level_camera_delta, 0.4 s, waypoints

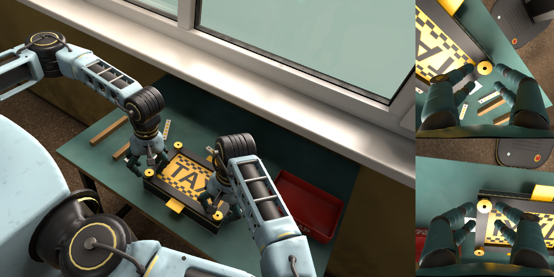R 97 650 387, 0 100 0, -90 0 44, 36, tips 19 -26 131, 19 26 131, -19 26 131, -19 -25 131. L -101 651 508, -1 100 0, -97 -1 -25, 36, tips 19 26 131, 19 -26 131, -19 -25 131, -19 25 131. Base. Camera 731, 7 72 69, 100 -10 0

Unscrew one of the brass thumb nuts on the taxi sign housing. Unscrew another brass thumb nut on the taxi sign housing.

R509502492500574500500i500500500m500500500r500500500 L512501499500575499500t500500500i500500500m500500500r500500500 B500500500
